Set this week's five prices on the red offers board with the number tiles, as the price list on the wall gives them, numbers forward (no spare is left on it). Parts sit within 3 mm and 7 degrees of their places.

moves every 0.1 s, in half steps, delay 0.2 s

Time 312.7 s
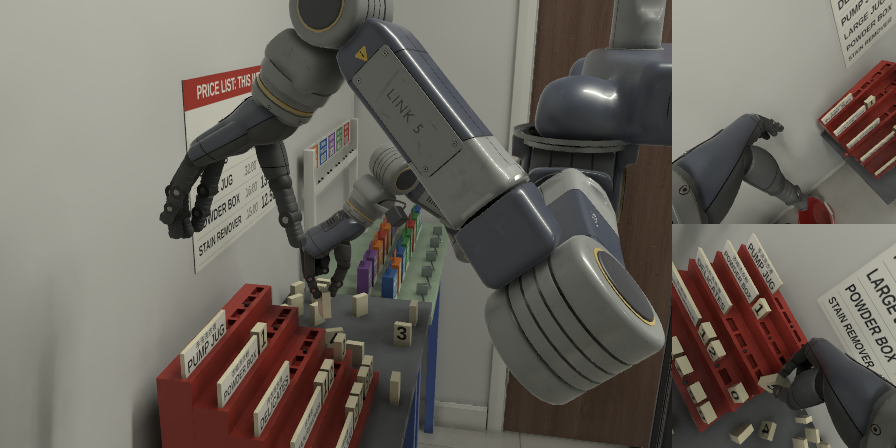C517 R494608506497599513400498492003t515533625i516558626m506544565r490541558l478541553e562599555 L474548410500600500592500462096t515512623i521394624m504394625r487393622l472396602e539549358

R514562471498534499500
R508560490500514500500
R505544498
R504522501
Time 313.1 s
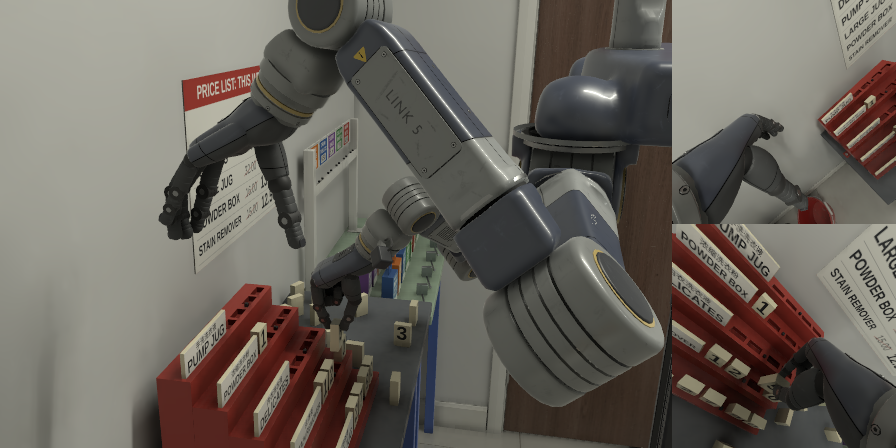C517 R497619498501599512403498522003t515533625i516558626m506544565r490541558l478541552e561603545 L474549410500600500592500461096t515512623i521394624m504394625r487393622l472396602e539548358

R502506501
hold
hold
hold
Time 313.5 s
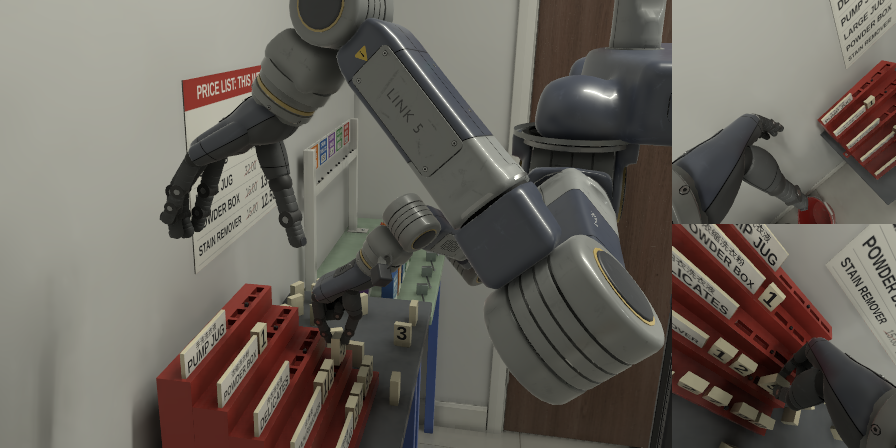C517 R497622498501599513403498522003t515533625i516558626m506544565r490541558l478541552e563604545 L474548410500600500592500461096t515512623i521394624m504394625r487393622l472396602e539548358

hold
R502500501499502502500
R501500498497504501500
R499502497497504501500
R496502499499504502500t502509497i501492497r500501500
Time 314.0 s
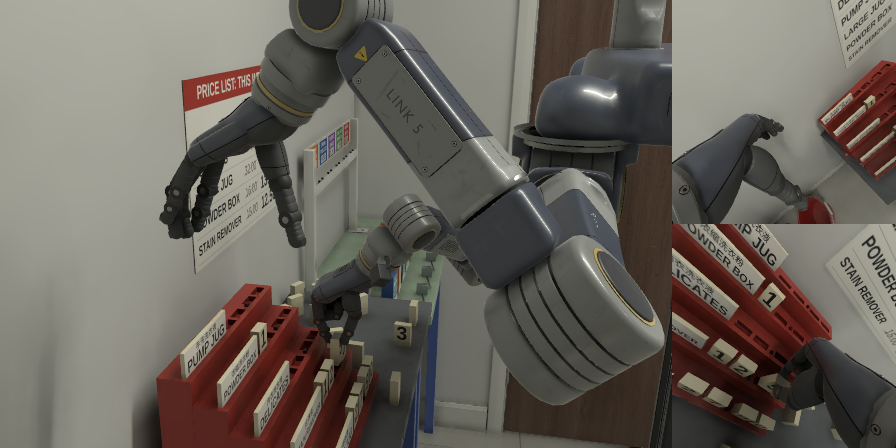C517 R497622498500599512403498523003t515533625i516558626m506544565r490541558l478541552e563604545 L474549410500600500592500462096t515512623i521394624m504394625r487393622l472396602e539549358

R498502499500504500500
R500504500
R502506501
R504508501
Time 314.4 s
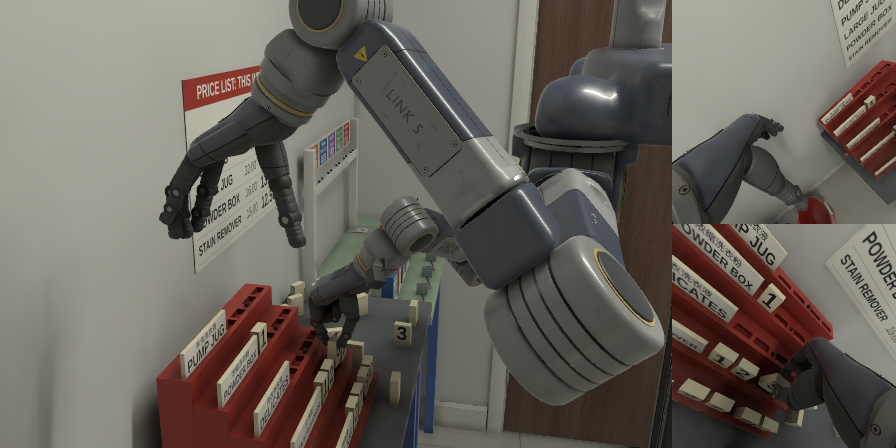C517 R496623497501599511404498526003t515534624i516558626m506544565r490542558l479541552e562604544 L474549410500600500592500462096t515512623i521394624m504394625r487393622l472396602e539549358

R503508503
R502504505e501498507
R503502503502500501500
R501504498509500499500
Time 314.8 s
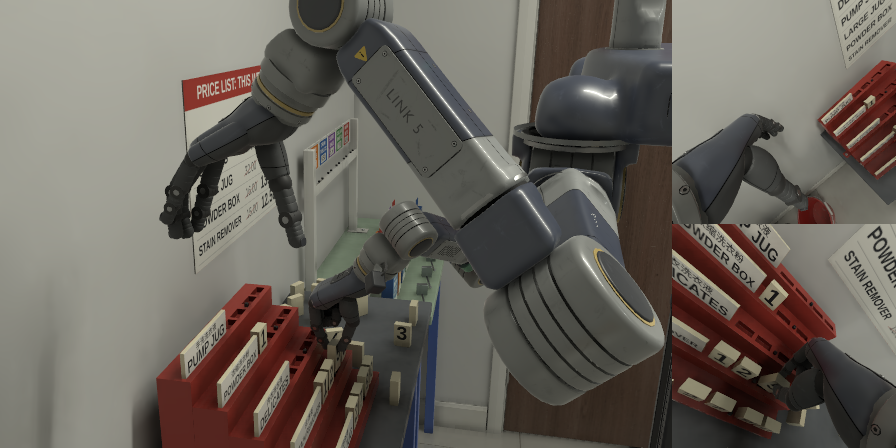C517 R496625497501599511403498526003t515534624i516558626m506544565r490542558l479541552e563605544 L474548410500600500592500462096t515512623i521394624m504394625r487393622l472396602e539549358

R501506492517500496500
R501506492517500496500
R500508494510500497500
R501508498
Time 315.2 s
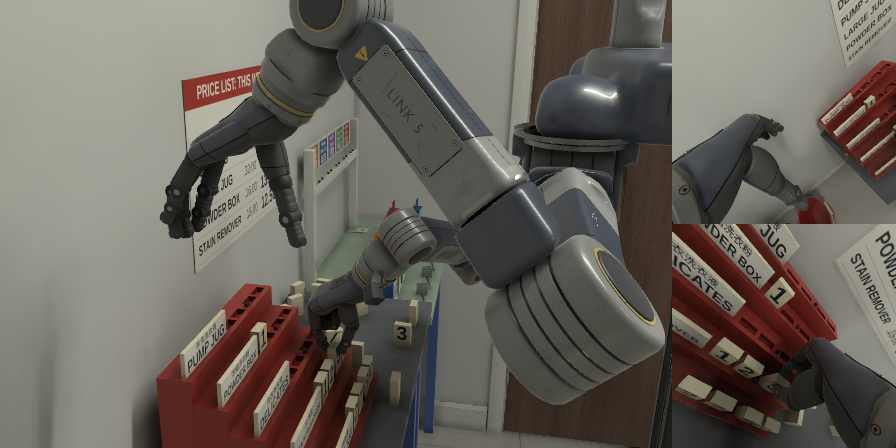C517 R496626497503598521403497526003t515534624i516558626m506544565r490542558l479541552e559602543 L474549410500600500592500462096t515512623i521394624m504394625r487393622l472396602e539549358

hold
hold
hold
hold
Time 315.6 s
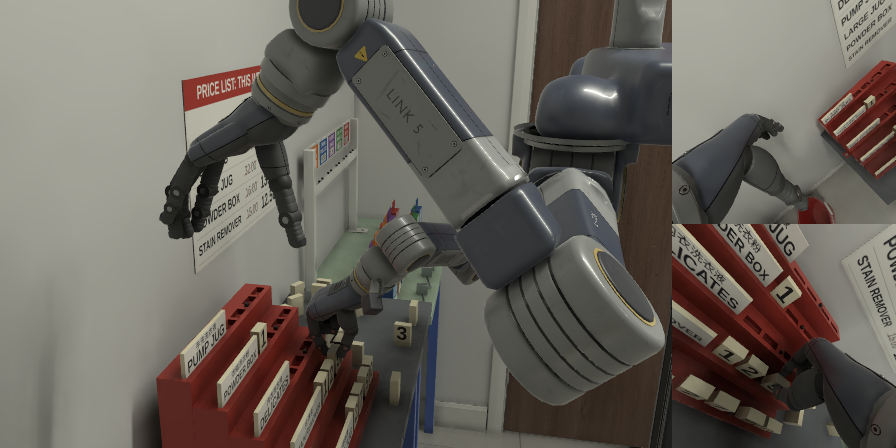C517 R496627496503597522403497526003t515534624i516558626m506544565r490542558l479541552e559602542 L474548410500600500592500462096t515512623i521394624m504394625r487393622l472396602e539548358

hold
R504502501t501507498i501493498
Rt500503499i500497499
Rt500499500i500501500
R502500501t500498500i500502500
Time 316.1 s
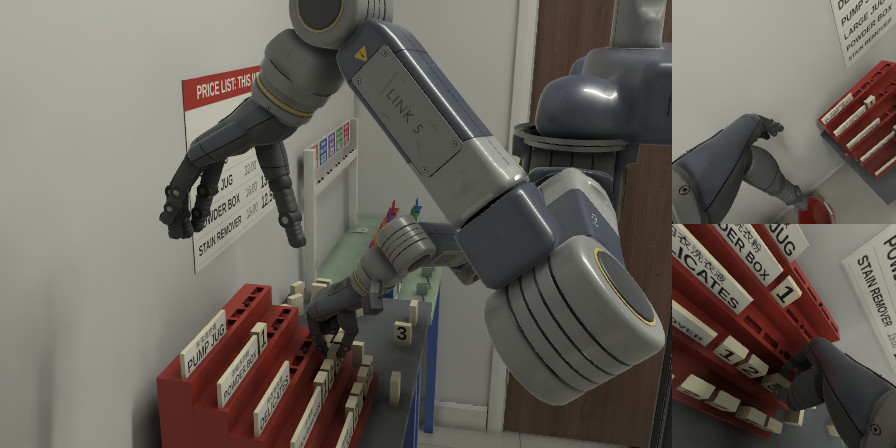C517 R496628496503597522403497526003t515533624i516558626m506544565r490542558l479541552e559602542 L474548410500600500592500462096t515512623i521394624m504394625r487393622l472396602e539548358

R502498501t500497500i499503500
R502494501t500496500i499504500
R502482501i499505500m500500502r500499502l500499502
R503470503500502500500t501499500r500497503l501498503
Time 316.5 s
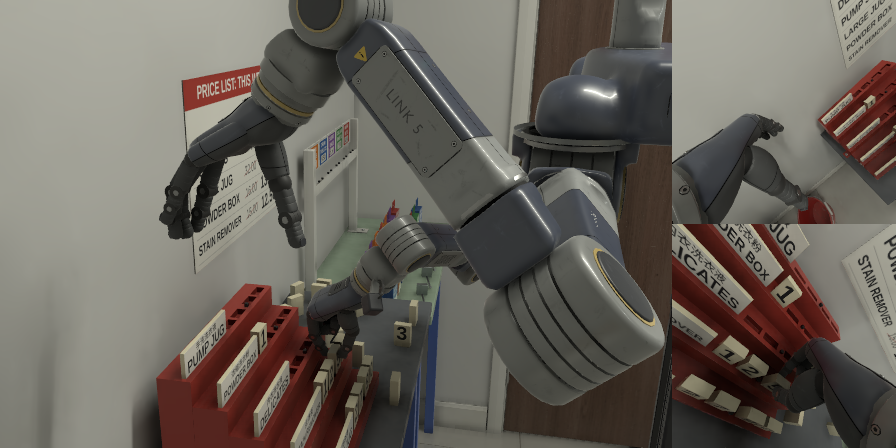C517 R496627496503597522403497526008t514530624i515561626m506544565r490542558l479541552e559602542 L474549410500600500592500462096t515512623i521394624m504394625r487393622l472396602e539549358

R501454518495512491500m500499507r500498506l501497503
R500446537490524483500l501498503
R501464550485532483500m500500505l500500502
R501486556483538484500m500500502r500500502l500500502
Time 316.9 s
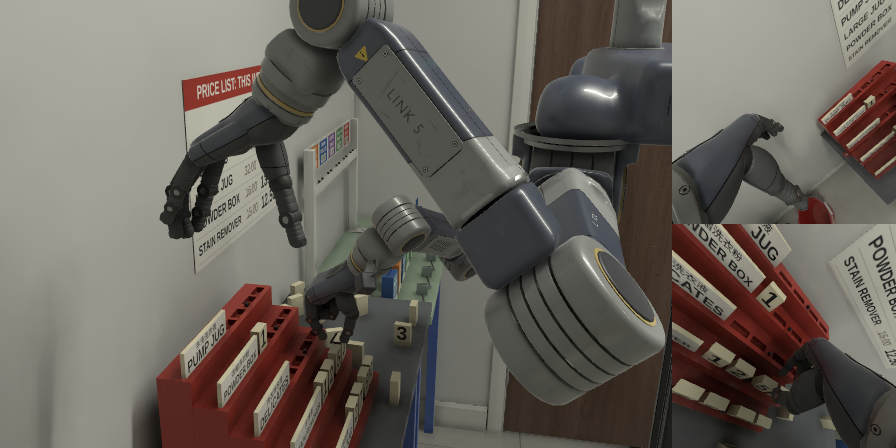C517 R496618500511598518406505535010t515529624i515565626m506543571r490540563l479538556e555599542 L474548410500600500592500462096t515512623i521394624m504394625r487393622l472396602e539548358

R501494561482540486500m500500502r500500502e495488524
R503496568484546491500l500500502e482456571
R505498599486566503500e491440608
R510500625493582512500e513444613
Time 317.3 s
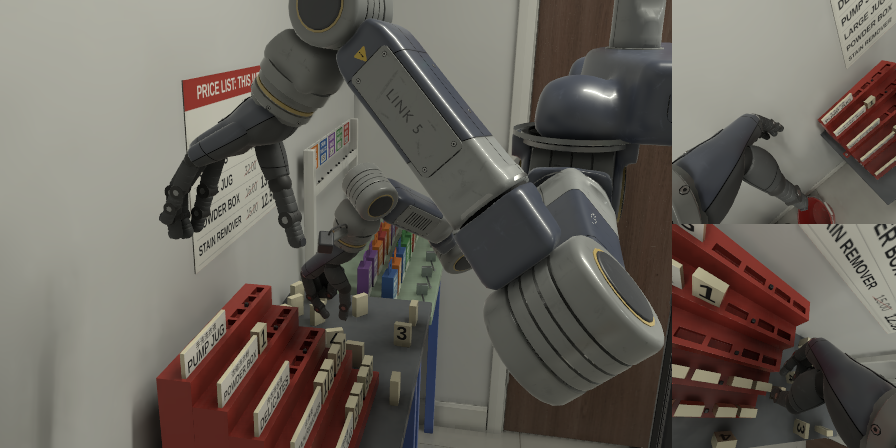C517 R496616512523597499423519560010t515529624i515565626m507543573r490540565l479538558e553594549 L474549410500600500592500462096t515512623i521394624m504394625r487393622l472396602e539548358

R512506615508580523500l500501501e517444591
R512516589520568525500e506442565
R508542555520546519500e502468533
R504560527515524510500e507504505
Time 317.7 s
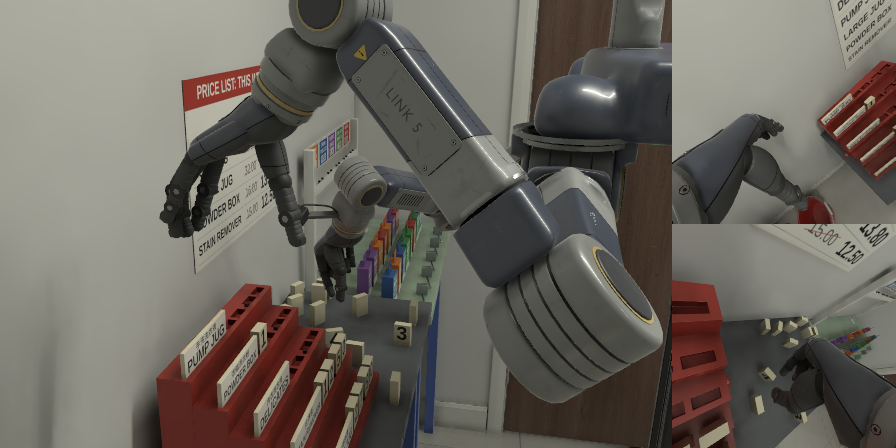C517 R497618536505600493466508594010t515529624i515565626m507543574r490540566l478539560e556582570 L474548411500600500592500461096t515512623i521394624m504394625r487393622l472396602e539548358

R502554512509510506500e509516495
R501538503
R502518501
hold
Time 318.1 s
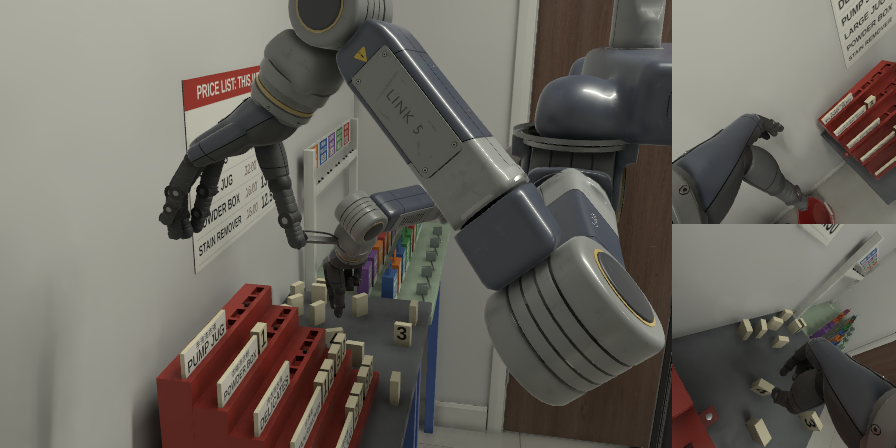C517 R497629540500600500477500597010t515529624i515565626m507543574r490540566l478539560e557583571 L474549410500600500592500462096t515512623i521394624m504394625r487393622l472396602e539549358

hold
hold
R500506500
R498516499
R500526500
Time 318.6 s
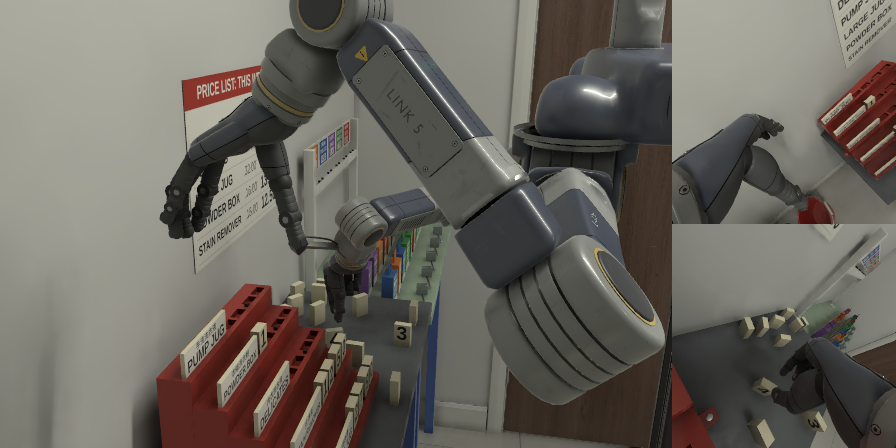C517 R497631540499600500477500597010t515529624i515565626m507543574r490540566l478539560e557584570 L474549410500600500592500461096t515512623i521394624m504394625r487393622l472396602e539549358

R502530501
R504528501
R504522501t500504500i501494500
R502514501t500505500
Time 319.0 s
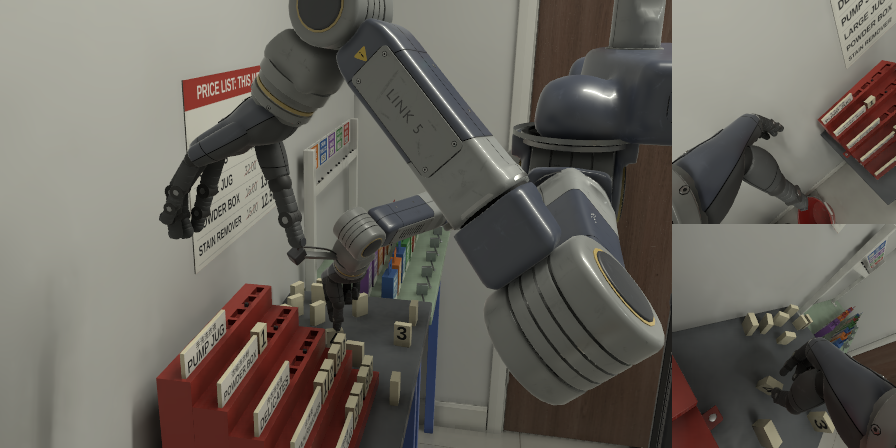C517 R497636540500600500477500597010t515529624i515565626m507543574r490540566l478539560e558586569 L474549410500600500592500462096t515512623i521394624m504394625r487393622l472396602e539549358

R502510501i501493500
Rt500504500i501494500
Rt500501500i500497499
R502498501t500505498i501494497m500501499r500501499l501500498
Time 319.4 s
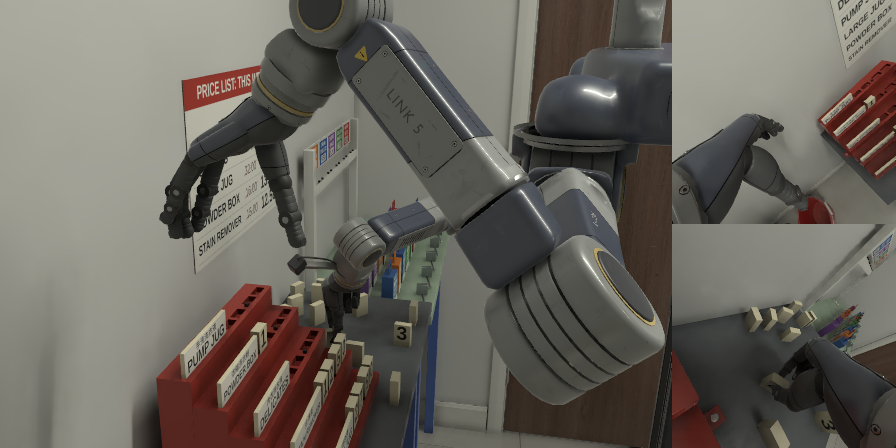C517 R497640540500600500477500597004t515532624i516560626m507543574r490540566l478539560e559588568 L474548410500600500592500462096t515512623i521394624m504394625r487393622l472396602e539549358

R502494501t500507498i501493497m500500497r500500497
R502482501t500509498i501492498l501500497
R503464499500498500500m500500497r500500497e491482507
R502436486500490500500t501508498m500500497r500500497l500500497e483472510
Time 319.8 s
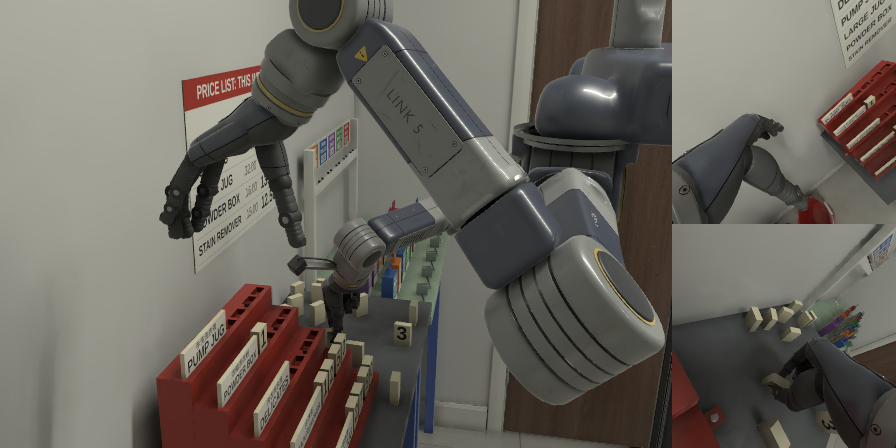C517 R497639540500600500477500597003t515533624i516558625m507544572r490540564l479539558e559587568 L474549410500600500592500462096t515512623i521394624m504394625r487393622l472396602e539549358

R497412469499480502500m500500497r500500497e474464507
R487404436499460504500e462458498
R477406407498442506500t501507498m500500497r500501498l500501498e455452488
R471428385497430507500e456456480
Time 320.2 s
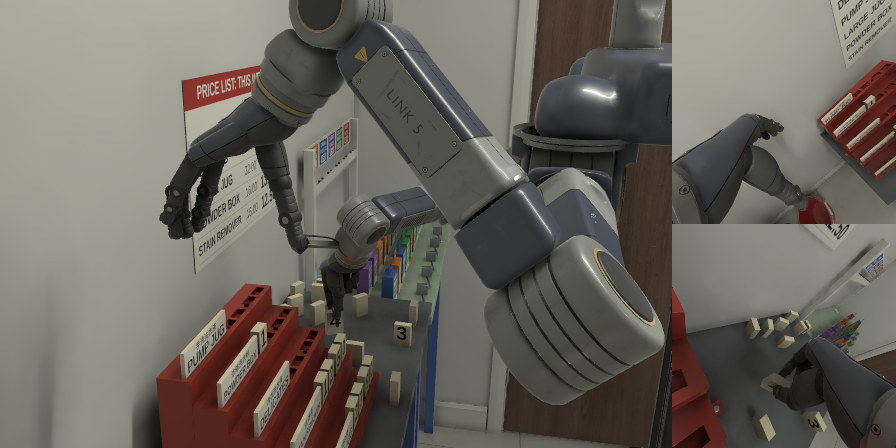C517 R496626536499600500469500595002t515533624i516558626m507544569r491540561l479539555e555582570 L474549410500600500592500462096t515512623i521394624m504394625r487393622l472396602e539549358

R467454374494422509500e462466476
R467478374493420508500m500501498r499501499l500501499e471478475
R467492383493424506500e479488477
R475502406494440504500e486494481
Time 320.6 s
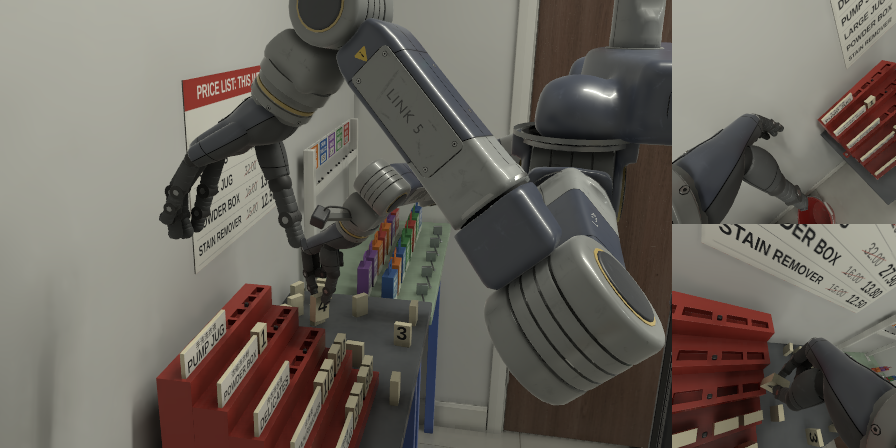C517 R489610512495600496426499567003t515533624i516558626m507544566r491541559l479540553e546573566 L474549410500600500592500462096t515512623i521394624m504394625r487393622l472396602e539549358

R483506431494456504500r500501499l500500499e492498488
R489516463495474502500
R496524488
R503518499497498501500
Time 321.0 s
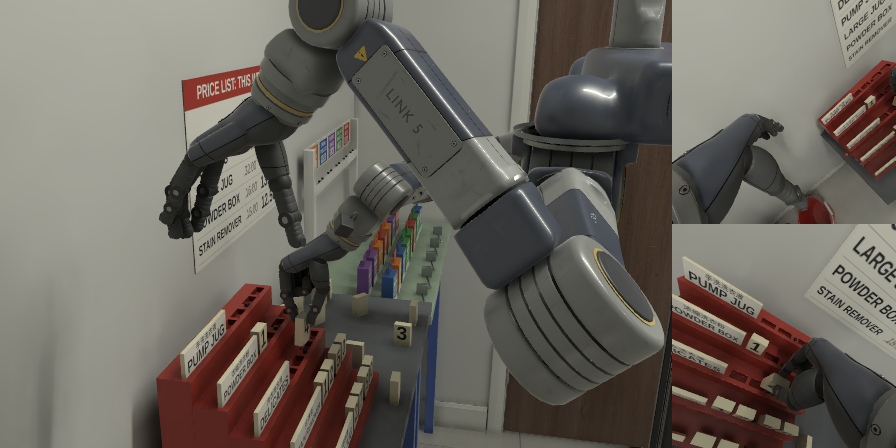C517 R483610489495599490403498524003t515533624i516558626m507545565r490542558l478541552e542571561 L474549410500600500592500461096t515512623i521394624m504394625r487393622l472396602e539548358

R504506501
hold
hold
hold
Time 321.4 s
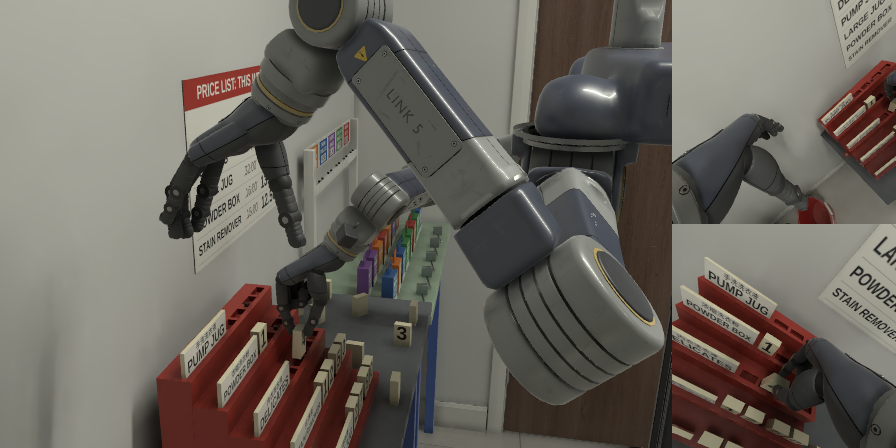C517 R483613488495599488402498522003t515533624i516558626m507545565r490542557l478541552e543572561 L474549410500600500592500461096t515512623i521394624m504394625r487393622l472396602e539548358

R501500503500502500500
R499502502498504499500
R497502501496504499500
R497502501496504499500
R499504502
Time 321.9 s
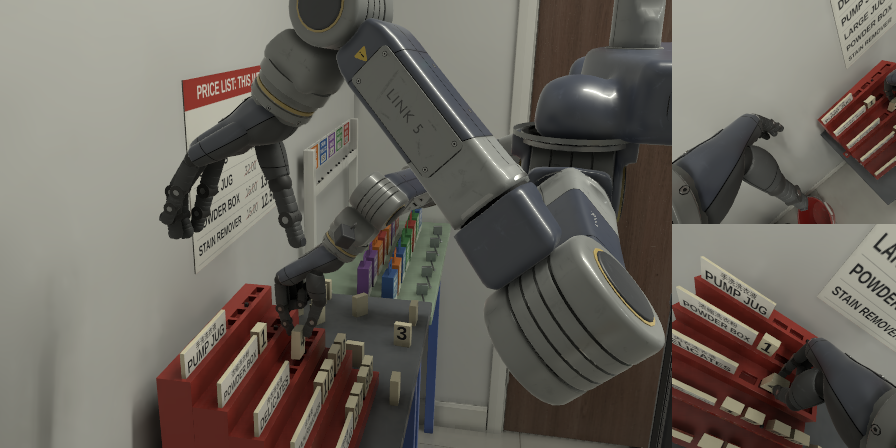C517 R482614488496599487403499524003t515533624i516558626m507545565r490542557l478541552e543573560 L474549410500600500592500462096t515512623i521394624m504394625r487393622l472396602e539549358

R502506501
R502506501
R504508501
R503506503
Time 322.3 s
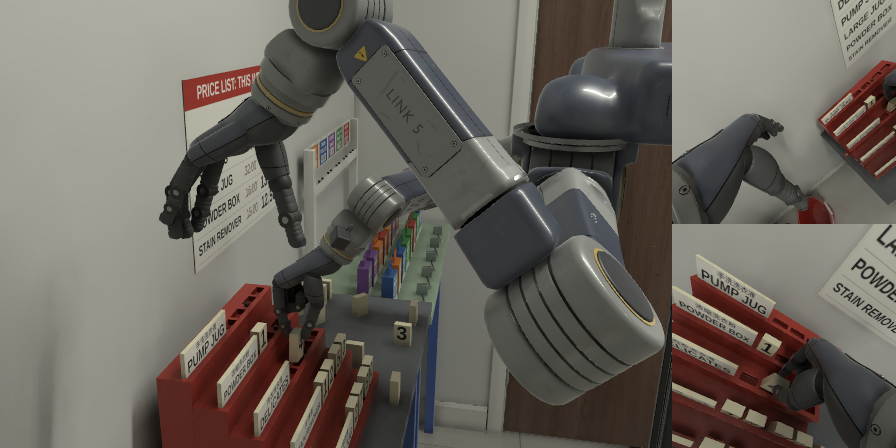C517 R482615488496599486403500525003t515533624i516558626m507545565r490542557l478541552e543573560 L474549410500600500592500462096t515512623i521394624m504394625r487393622l472396602e539549358

R504504506
R502506505505500498500
R501510498515500495500
R500512494519500495500
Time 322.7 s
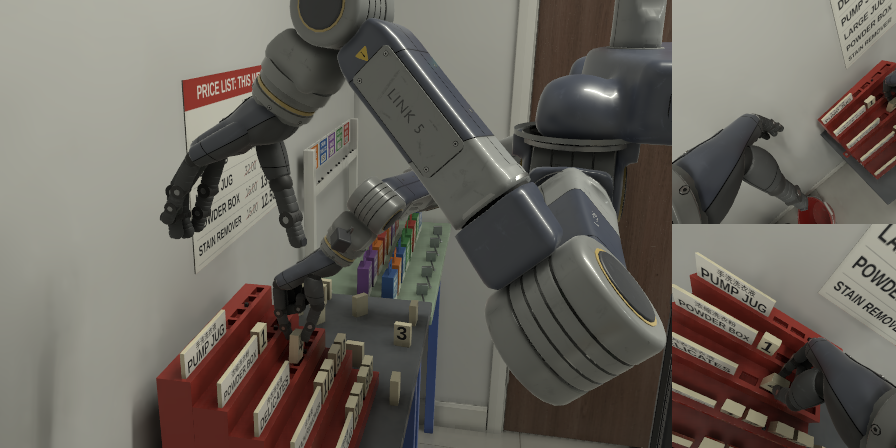C517 R482616488496599487403499525003t515533625i516557626m507545565r490542557l478541552e543574560 L474548410500600500592500462096t515512623i521394624m504394625r487393622l472396602e539548358

R502514494515500495500
R503512497
R503510499503502499500
Re495494496
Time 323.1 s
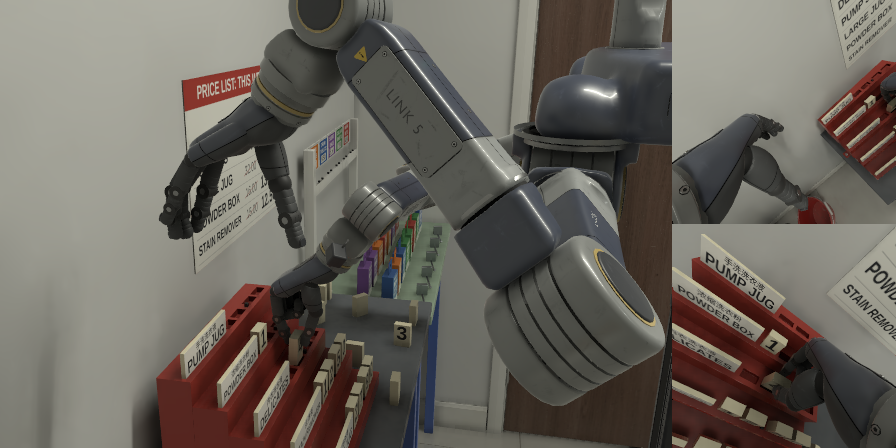C517 R481618487499600497403500525003t515533625i516557626m507545565r490542557l478541552e540572555 L474549410500600500592500462096t515512623i521394624m504394625r487393622l472396602e539549358

R502498501500500500500e500500500
hold
hold
R504500501
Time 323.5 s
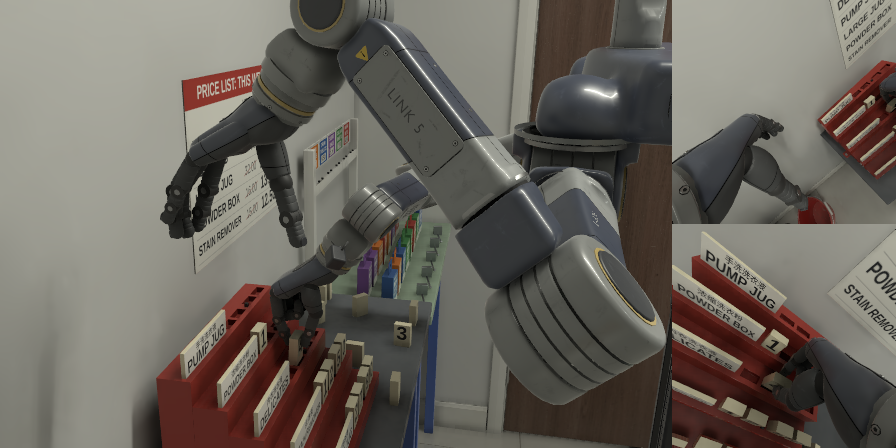C517 R481618487499600498403500525003t515533625i516557626m507545565r490542557l478541552e539572554 L474549410500600500592500461096t515512623i521394624m504394625r487393622l472396602e539548358

hold
hold
R504494501
R503488503
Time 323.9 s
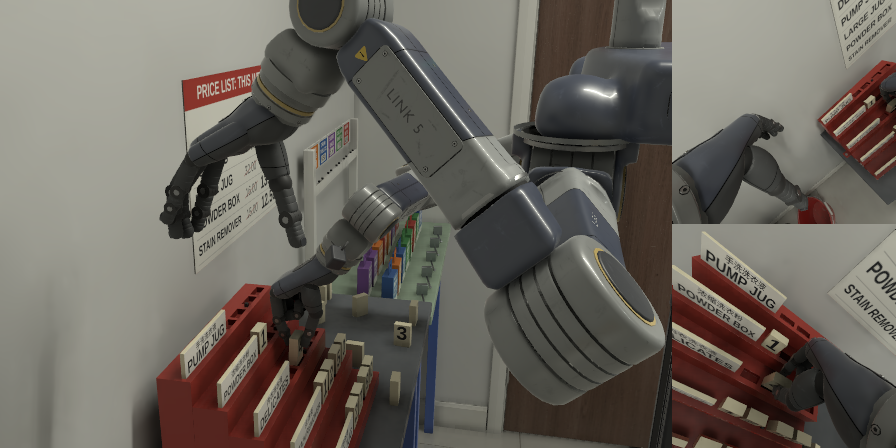C517 R482618487499600498403500525003t515533625i516557626m507545565r490542557l478541552e539572554 L474548410500600500592500462096t515512623i521394624m504394625r487393622l472396602e539548358

R501486503
R502490501
hold
hold
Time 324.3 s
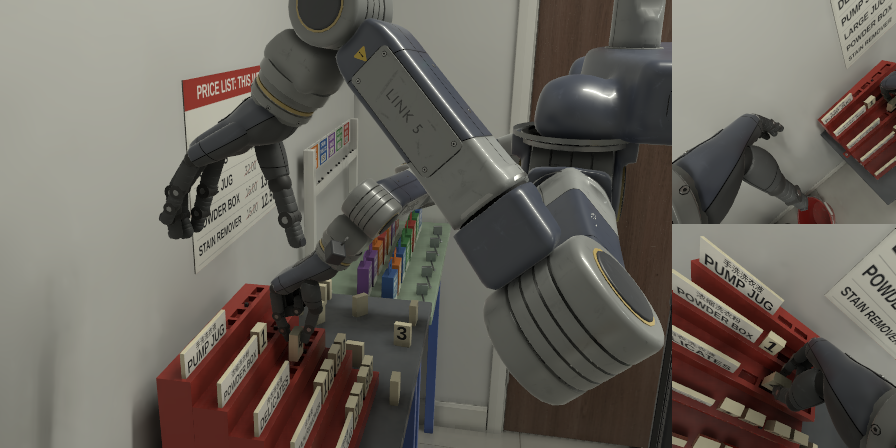C517 R481616488499600498403500526004t515533625i516557626m507545565r490542557l478541552e539571555 L474549410500600500592500462096t515512623i521394624m504394625r487393622l472396602e539548358

hold
hold
hold
Rt502508498i501494498
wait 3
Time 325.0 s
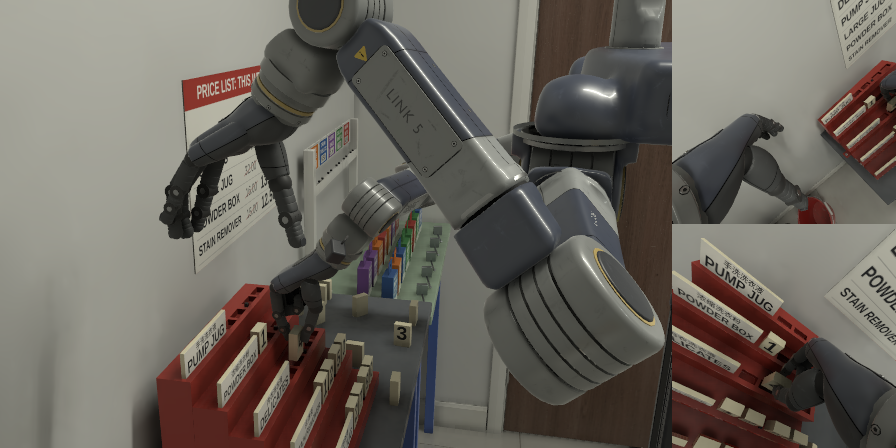C517 R481616487499600498403500525003t516533625i516558626m507545565r490542557l478541552e539571555 L474549410500600500592500462096t515512623i521394624m504394625r487393622l472396602e539548358

R503500503496500500500
R504500506487500501500
R505500509483498500500
R503498508483498500500
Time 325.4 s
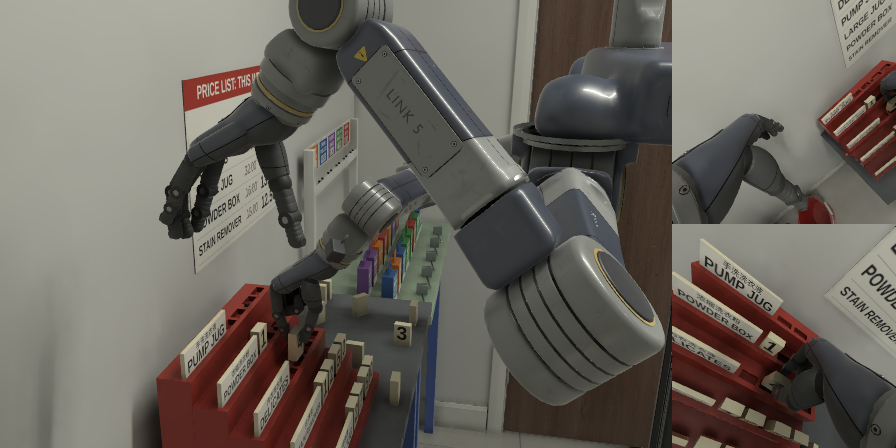C517 R482616488499600495403500525003t516533625i516558626m507545565r490542557l478541552e539571555 L474549410500600500592500462096t515512623i521394624m504394625r487393622l472396602e539548358

R502500505487500501500
R504504501
R504508500498500499500
R502508501
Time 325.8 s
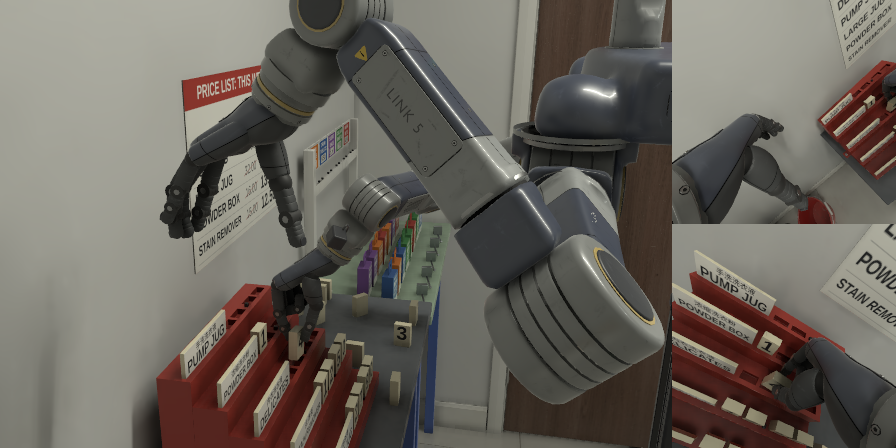C517 R482616488499599484403503525003t516533625i516558626m507545565r490542557l478541552e544575560 L474548410500600500592500461096t515512623i521394624m504394625r487393622l472396602e539548358

R503506503
R504504506
R503502503504500500500t500508498i501493498
R501504496514500497500
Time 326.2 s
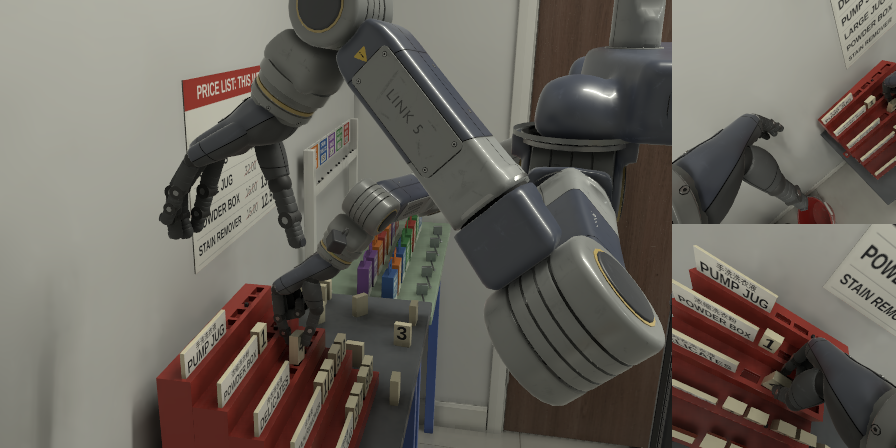C517 R482618488500599484403504525003t516533625i516558626m507545565r490542557l478541552e544576560 L474549410500600500592500462096t515512623i521394624m504394625r487393622l472396602e539549358

R499506491519500497500
R501506492514500497500e479484477
R501506496507500499500e489490489
R502504501
